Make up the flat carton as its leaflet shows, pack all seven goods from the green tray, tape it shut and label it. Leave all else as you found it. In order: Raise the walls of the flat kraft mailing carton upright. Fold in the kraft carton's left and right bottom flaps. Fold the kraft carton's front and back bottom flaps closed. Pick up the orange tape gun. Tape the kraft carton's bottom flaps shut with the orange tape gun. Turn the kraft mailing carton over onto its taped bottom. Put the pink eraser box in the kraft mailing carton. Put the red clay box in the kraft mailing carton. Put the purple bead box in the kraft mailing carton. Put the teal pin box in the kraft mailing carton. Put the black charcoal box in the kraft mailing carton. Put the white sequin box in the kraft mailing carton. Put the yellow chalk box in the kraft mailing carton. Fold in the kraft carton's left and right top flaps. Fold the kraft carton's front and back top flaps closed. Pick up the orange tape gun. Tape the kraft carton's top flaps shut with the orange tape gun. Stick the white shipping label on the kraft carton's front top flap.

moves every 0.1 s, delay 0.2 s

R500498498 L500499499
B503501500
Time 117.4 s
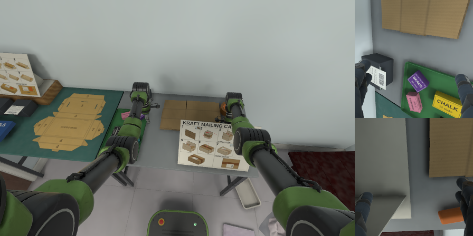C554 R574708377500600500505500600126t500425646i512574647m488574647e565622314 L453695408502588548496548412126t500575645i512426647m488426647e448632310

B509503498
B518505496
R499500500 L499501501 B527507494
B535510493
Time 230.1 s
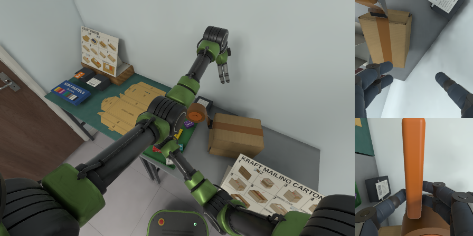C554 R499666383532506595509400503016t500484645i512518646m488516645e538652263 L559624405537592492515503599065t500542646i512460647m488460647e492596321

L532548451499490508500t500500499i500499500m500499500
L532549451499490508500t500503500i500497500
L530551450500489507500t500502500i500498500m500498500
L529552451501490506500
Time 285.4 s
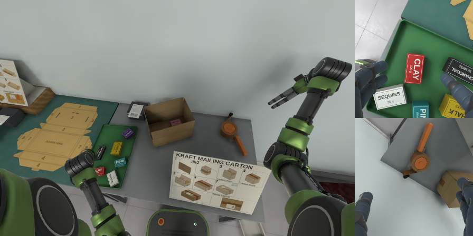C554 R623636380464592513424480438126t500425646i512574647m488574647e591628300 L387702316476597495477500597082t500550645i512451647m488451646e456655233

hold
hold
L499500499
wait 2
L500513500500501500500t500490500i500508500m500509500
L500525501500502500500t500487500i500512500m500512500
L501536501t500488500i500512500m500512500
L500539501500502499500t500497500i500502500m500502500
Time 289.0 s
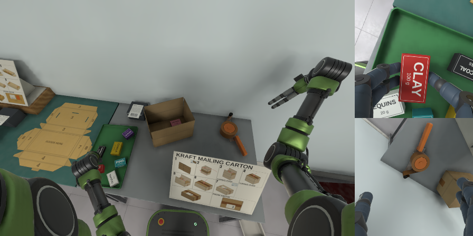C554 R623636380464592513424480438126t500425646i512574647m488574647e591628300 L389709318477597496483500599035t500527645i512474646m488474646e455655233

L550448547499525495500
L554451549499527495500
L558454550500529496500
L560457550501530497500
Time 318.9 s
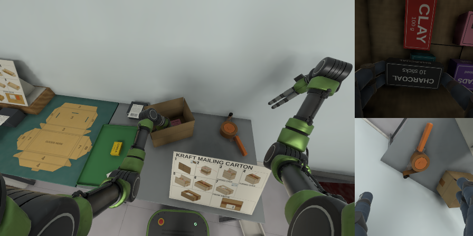C554 R623636380464592513424480438126t500425646i512574647m488574647e591628299 L478713375500600500594500533081t500548645i512451647m488451647e450649283

L503428503t500509500i500493500m500493500
L503422504i500495500m500495500
L501420502t500505500
L493427493
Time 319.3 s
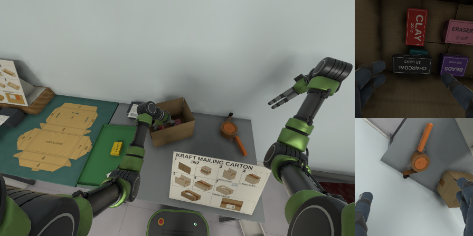C554 R623636380464592513424480438126t500425646i512574647m488574647e591628299 L479697376500600501594499533090t500553645i512447647m488447647e450649284

L484437482499501499500
L470456465500501498500
L458474451500501497500
L448492441500501497500
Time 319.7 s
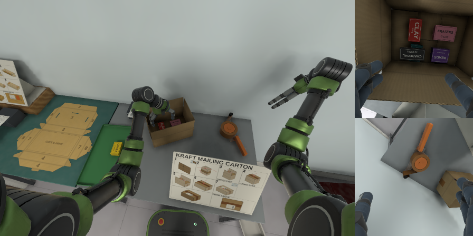C554 R623636380464592513424479438126t500425646i512574647m488574647e591628299 L478673374500600501594499533097t500558645i512444647m488444647e450647287

L443505437500500497500
L441516438500499498500
L441525439499497499500
L441532443499496500500
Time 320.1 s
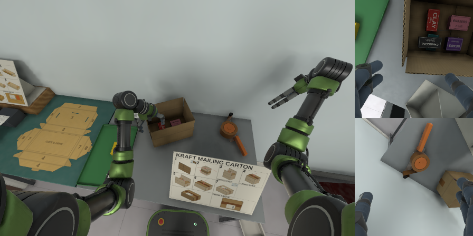C554 R623636380464592513424479438126t500425646i512574647m488574647e591628299 L464667358504600502595496532097t500558645i512444647m488443647e445652275

L441536445499494501500
L441539447499493502500
L441541449499492502500
L442541451499492503500
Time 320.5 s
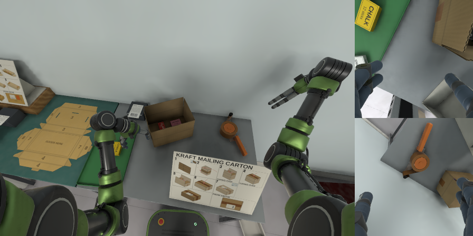C554 R623636380464592513424479438126t500425646i512574647m488574647e591628300 L445676340505600502593495536097t500558645i512444647m488443647e443656255

L444541453499492503500
L448539456499493503500
L452536459499493502500
L457532463499494502500
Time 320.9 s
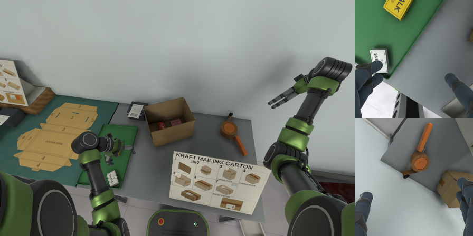C554 R623636380464592513424480438126t500425646i512574647m488574647e591628300 L427689324503600502590497544097t500558645i512444647m488443647e448657242

L462527468499495502500
L474519477
hold
hold
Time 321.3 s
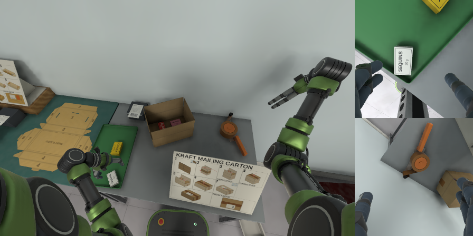C554 R623636380464592513424480438126t500425646i512574647m488574647e591628300 L412700312501600501587499550097t500558645i512444647m488443647e453656239

L498501498
hold
hold
hold
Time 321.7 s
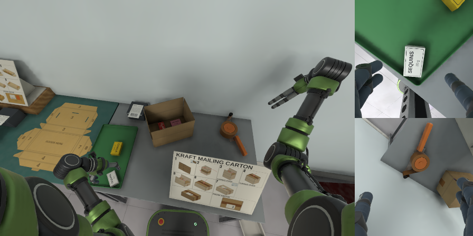C554 R623636380464592513424480438126t500425646i512574647m488574647e591628300 L409702309500600500586500551097t500558645i512444647m488443647e454656238

hold
L499500499
L498500499
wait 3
Lt500495500i500503500m500504500
Lt500487500i500511500m500511500
Lm500512500
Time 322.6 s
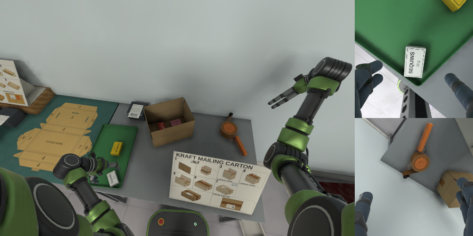C554 R623636380464592513424480438126t500425646i512574647m488574647e591628300 L409702309500600500586500551097t500558645i512444647m488443647e454656239

Lt500488500i500511500m500512500
Lt500495500i500511500m500510500
Lt500495500i500504500m500505500
Lt500496500i500505500m500504500
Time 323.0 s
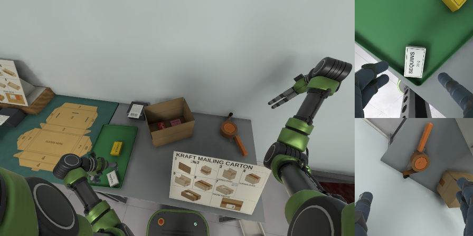C554 R623636380464592513424480438126t500425646i512574647m488574647e591628300 L409702309500600500586500551072t500544645i512455647m488456647e454656239

Li500501500
Lt500494499i500505499m500505499
Lt500498500i500501500m500501500
L500502499t500500501i500501500
L500513499
L500525499t500501500
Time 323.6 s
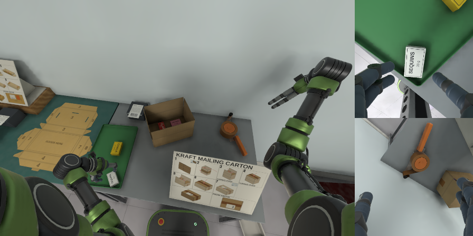C554 R623636380464592513424480438126t500425646i512574647m488574647e591628300 L409702309500600500586500551058t500538645i512462647m488463646e454656239

L500535499
L500538499
L500536499
L500530499
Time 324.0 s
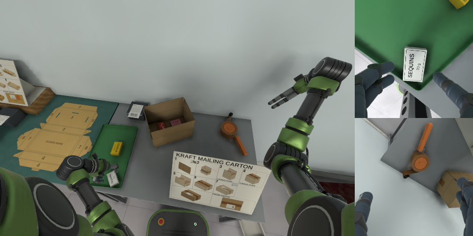C554 R623636380464592513424480438126t500425646i512574647m488574647e591628300 L409708309500600500586500551060t500539646i512462647m488462647e454656238

L500520499
hold
hold
hold
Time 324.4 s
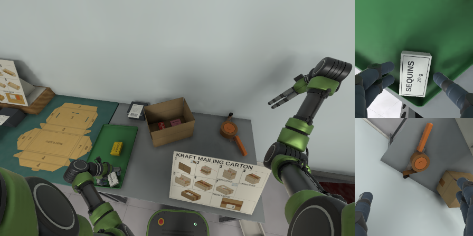C554 R623636380464592513424480438126t500425646i512574647m488574647e591628300 L409719309500600500586500551060t500539645i512462647m488462647e454656238

hold
Lt500496500i500504500m500504500
Lt500495500i500505500m500505500
Lt500495500i500505500m500505500
Lt500495500i500505500m500505500
Lt500495500i500505500m500505500
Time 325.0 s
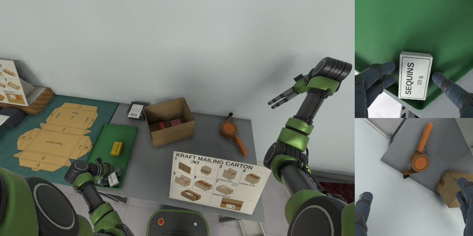C554 R623636380464592513424480438126t500425646i512574647m488574647e591628300 L409720309500600500586500551055t500536645i512464647m488464647e454656238

Lt500495500i500505500m500505500
Lt500495500i500506500m500505500
Lt500495500i500506500m500506500
Lt500499500i500501500m500502500
Lt500495499i500504499m500504499
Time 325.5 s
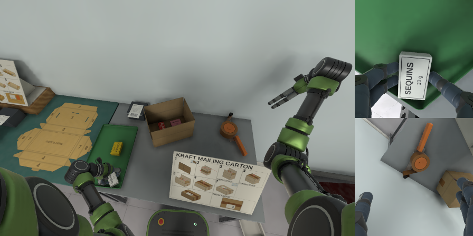C554 R623636380464592513424480438126t500425646i512574647m488574647e591628300 L409720309500600500586500551042t500530646i512471647m488471647e454656238

Lt500491497i500506498m500506498
Lt500489497i500508498m500507498
L500497500t500489497i500508498m500508498
L500484500i500509498m500509498
L502468502
L509454509
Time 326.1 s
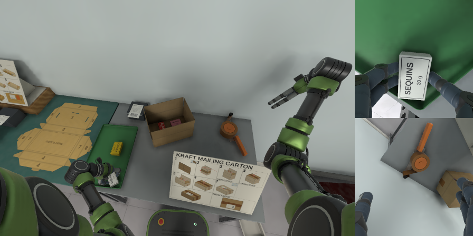C554 R623636380464592513424480438126t500425646i512574647m488574647e591628300 L409719309500600500586500551040t500528645i512471647m488471647e454656238

L517447517501500500500
L527444527502500500500
L535443535502501499500
L542444541503502499500
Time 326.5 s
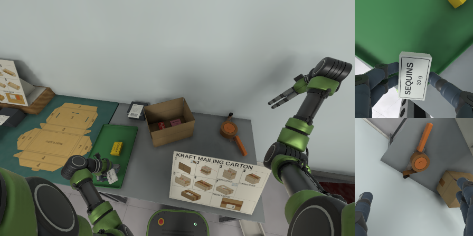C554 R623636380464592513424480438126t500425646i512574647m488574647e591628300 L412705313499600501586500551040t500528645i512471647m488471647e453656238

L547446544503503498500
L550448546503504498500
L552450547502504498500
L554453548502505498500
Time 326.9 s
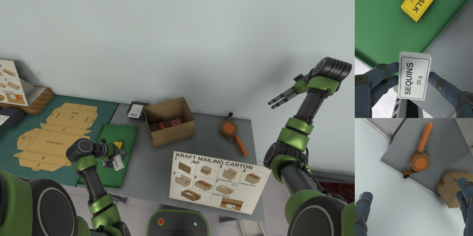C554 R623636380464592513424480438126t500425646i512574647m488574647e591628300 L425688326500600503587499549040t500528645i512471647m488471647e447657243

L555456548501505498500
L557460549501505498500
L558464551500505499500
L561470552500506499500
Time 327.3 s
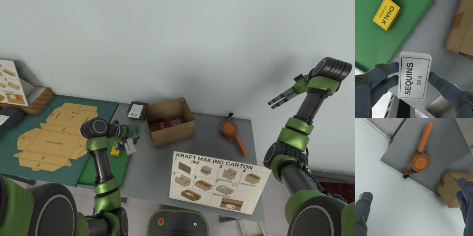C554 R623636380464593513424480438126t500425646i512574647m488574647e591628300 L443673342501600505590497544040t500528645i512471647m488471647e443656258

L562475553499505500500
L564482553499505500500
L564489553499505500500
L565498552499504500500
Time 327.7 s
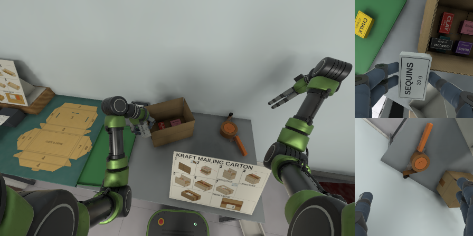C554 R623636380464593513424480438126t500425646i512574647m488574647e591628299 L462664359501600503592497539040t500528645i512471647m488471647e446651278

L563507550499504501500
L559521544499503501500
L552536536499503501500
L541553524
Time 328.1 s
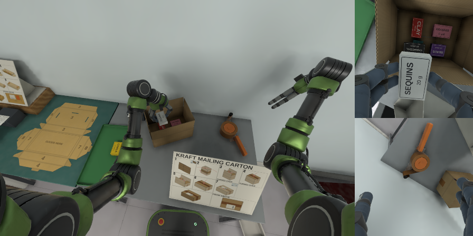C554 R623636380464593513424480438126t500425646i512574647m488574647e591628299 L480663374501600501594499535040t500528645i512471647m488471647e452646290

L531566514
L523575506
L517577502
L512572499
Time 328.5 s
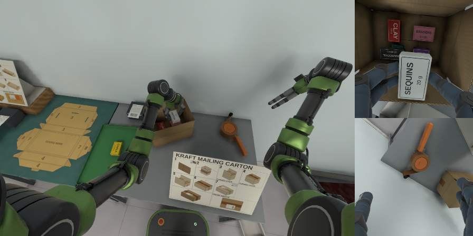C554 R623636380464592513424480438126t500425646i512574647m488574647e591628299 L495677384500600499595501533040t500528645i512471647m488471647e458641297

L507564499
L503555498
L501545498
L499530498
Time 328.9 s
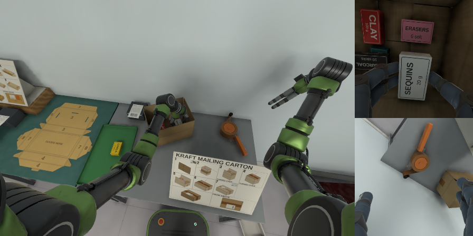C554 R623636380464592513424480438126t500425646i512574647m488574647e591628299 L501700385500600500595500533040t500528645i512471647m488471647e460641296

hold
hold
hold
hold
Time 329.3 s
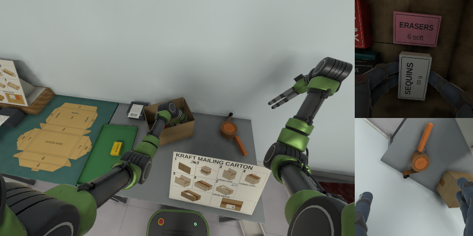C554 R623636380464592513424480438126t500425646i512574647m488574647e591628299 L502711385500600500595500533040t500528645i512471647m488471647e460641297

hold
L499498499t500495499i500505499m500505499
L499494499t500501500i500501500m500501500
L498477499t500502500i500498500m500498500
L495456499t500502500i500497500m500497500
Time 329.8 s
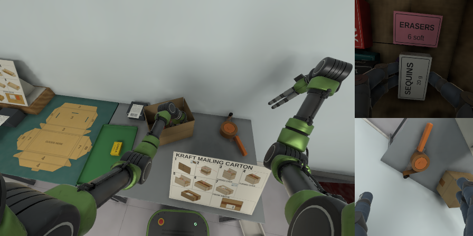C554 R623636380464592513424480438126t500425646i512574647m488574647e591628299 L501712385500600500595500533040t500529645i512471647m488471647e460641297

L490436498t500503500i500496500m500496500
L484425497t500507500i500492500m500492500
L477419495500499500500t500515500i500485500m500485500
L470419494500497500500t500517501i500483500m500483500
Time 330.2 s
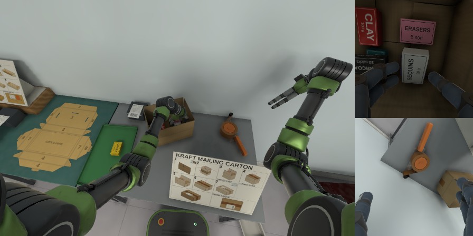C554 R623636380464592513424479438126t500425646i512574647m488574647e591628299 L500698385500600501595500533047t500532645i512468647m488468647e459642295

L458427490501492500500t500513500
L446440486501487501500
L431458480503480501500
L421475476504474501500
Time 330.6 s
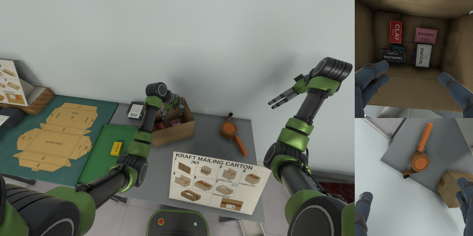C554 R623636380464592513424479438126t500425646i512574647m488574647e591628299 L490673383500600502593499537080t500549646i512452647m488452647e456643295

L414490472504470502500
L412501471504468502500
L413513470504467503500
L415523470504467504500
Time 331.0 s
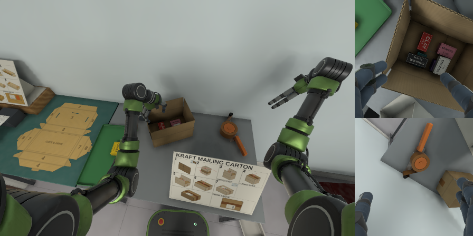C554 R623636380464592513424480438126t500425646i512574647m488574647e591628299 L462665375498600506576498565083t500550645i512450647m488450647e447649283

L419534471503467505500
L423543472502468506500
L428550473501470507500
L433554474501472508500
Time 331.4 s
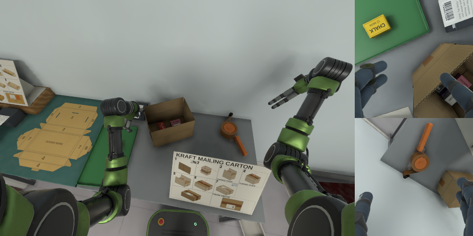C554 R623636380464592513424480438126t500425646i512574647m488574647e591628299 L439672367492599508552497585083t500550645i512450647m488450647e443653271

L439554475501475508500
L444553477501477507500
L451549479501480507500
L458542482500483507500
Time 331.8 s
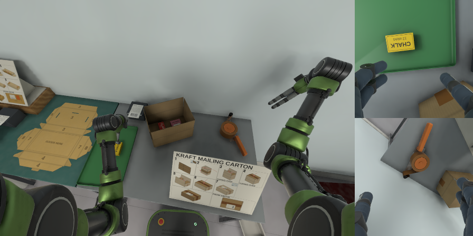C554 R623636380464592513424480438126t500425646i512574647m488574647e591628300 L418689359483598505524499597083t500550645i512450647m488450647e443656258

L471529487500488505500
L484516492
hold
hold
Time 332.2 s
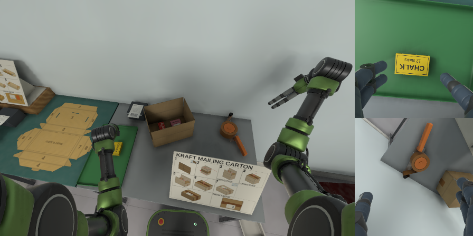C554 R623636380464592513424480438126t500425646i512574647m488574647e591628300 L406701353476597501506500600083t500550645i512450647m488450647e443656253

hold
hold
Lt500507500i500493500m500493500
hold
hold
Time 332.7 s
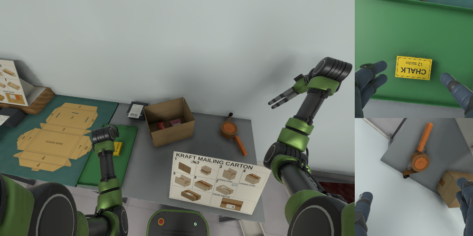C554 R623636380464592513424480438126t500425646i512574647m488574647e591628300 L405702353476597501505500600085t500551645i512449647m488449647e443656252

Lt500503500
L500506500
L500518500
L500530499500501500500
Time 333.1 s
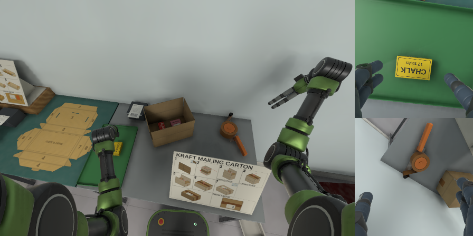C554 R623636380464592513424480438126t500425646i512574647m488574647e591628300 L405702353476597501505500600096t500557645i512444647m488444647e443656252

L500537499
L500538499
L500534499
L500525499
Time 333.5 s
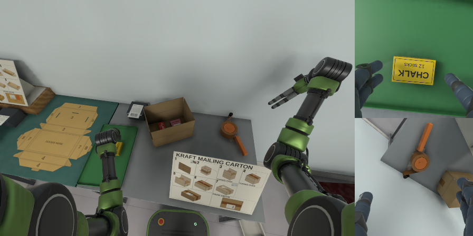C554 R623636380464592513424480438126t500425646i512574647m488574647e591628300 L405713353476597501506500600097t500558645i512444647m488444647e444657252

L500515499
hold
hold
hold
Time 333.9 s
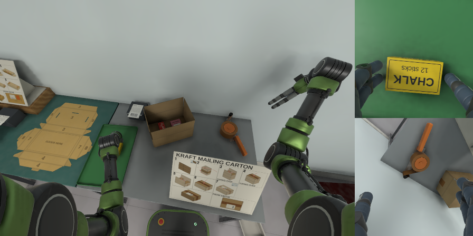C554 R623636380464592513424480438126t500425646i512574647m488574647e591628300 L405720353476597501506500600097t500558645i512444647m488444647e443656253

hold
Lt500495500i500504500m500504500
hold
L499499499t500495500m500504500
Lt500495500i500504500m500504500
Lt500495500i500504500m500504500
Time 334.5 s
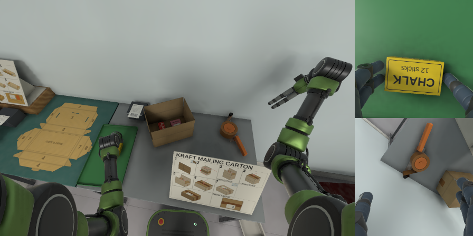C554 R623636380464592513424480438126t500425646i512574647m488574647e591628300 L405720353476597501506500600089t500553645i512447647m488447647e443656253

Lt500495500i500504500m500504500
Lt500495500i500504500m500504500
Lt500495500i500504500m500504500
Lt500499500i500504500m500499500
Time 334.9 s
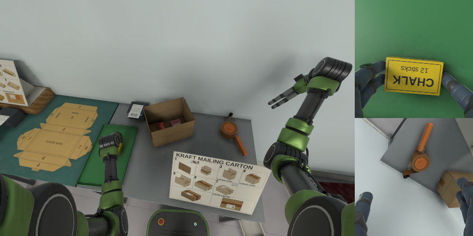C554 R623636380464592513424480438126t500425646i512574647m488574647e591628300 L405720353476597501506500600079t500548645i512451647m488451647e443656252

Lt500496500i500502500m500502500
Lt500492500i500505500m500506500
Lt500488500i500507500m500509500
L500491499t500489500i500508500
L501475500i500509500m500510500
L505458503501503499500t500490499
L512446507501506499500
L521439512500511498500
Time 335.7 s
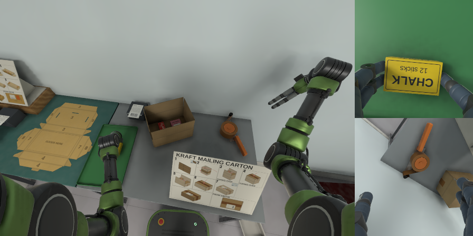C554 R623636380464592513424480438126t500425646i512574647m488574647e591628300 L405717353476597501506500600078t500546646i512452647m488451647e444657252

L530435517500515497500
L538434522500520496500
L544434525501523496500
L549436528501525497500
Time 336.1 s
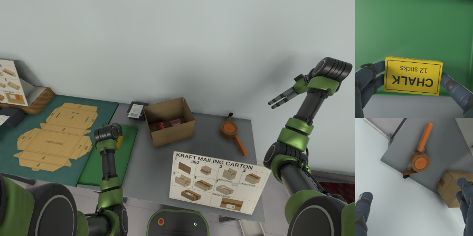C554 R623636380464592513424480438126t500425646i512574647m488574647e591628300 L411699357477597504516499599077t500546645i512452647m488452647e443656254

L553439529501527497500
L557445531501529498500
L560451532501531498500
L564460534501532499500
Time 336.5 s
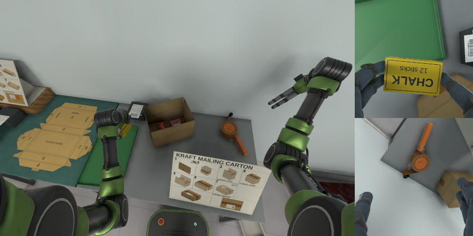C554 R623636380464592513424480438126t500425646i512574647m488574647e591628300 L428676367483598511544497590077t500546645i512452647m488452647e442654267

L568469535501532501500
L572480535501533502500
L573491535501533503500
L568506532501531503500
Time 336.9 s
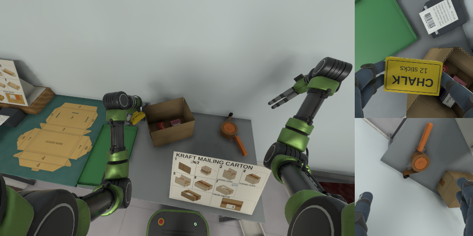C554 R623636380464593513424480438126t500425646i512574647m488574647e591628299 L449664379488598517573497569077t500546645i512452647m488452647e445650282

L558522528502526502500
L542541521502520502500
L524559514501513501500
L509571508501507500500
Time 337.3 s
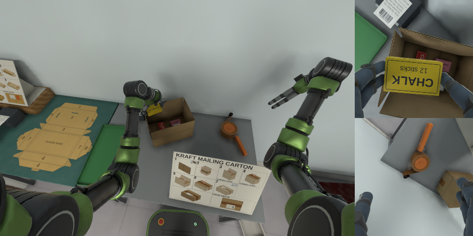C554 R623636380464592513424480438126t500425646i512574647m488574647e591628299 L468665388490597521590500544077t500546645i512452647m488452647e449646290

L499577503
L494576500
L493569498
L494560498
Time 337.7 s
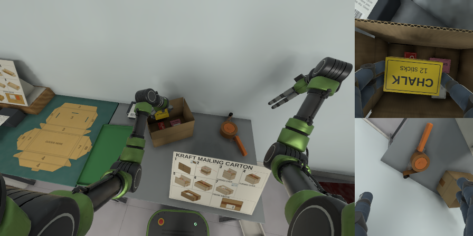C554 R623636380464592513424480438126t500425646i512574647m488574647e591628299 L475688393492597523595500533077t500546645i512452647m488452647e451646289

L496550498
L497537498
L498522498
L498509499
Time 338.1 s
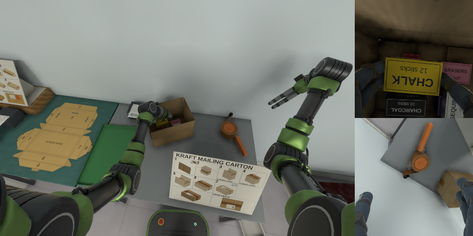C554 R623636380464592513424480438126t500425646i512574647m488574647e591628299 L473708393492597523594500533077t500546645i512452647m488452647e450647288

hold
hold
hold
Rt500508500i500491500m500491500 L499498499t500495500i500505500m500505500
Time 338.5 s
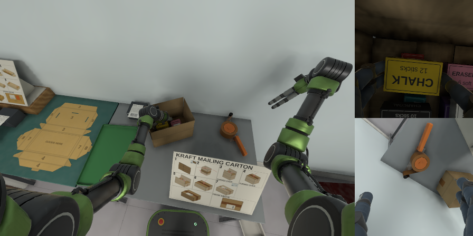C554 R623636380464592513424480438126t500425646i512574647m488574647e591628299 L473712393492597523594500533077t500546645i512452647m488452647e450647288

R498500499500501501500t500512500i500488500m500488500 L499495499t500501500i500500501m500500501
R492503503500508505500i500488500m500489500 L499483499t500501500i500498500m500498500
R485507507500515509500t500510499i500489499m500490499 L500469499t500502500i500497500m500497500
R478511511499522513500t500510500i500489500m500489500 L501454499t500503500i500496500m500496500
R475513514499526515500t500511500i500489500m500489500 L502444498t500510500i500493500m500493500
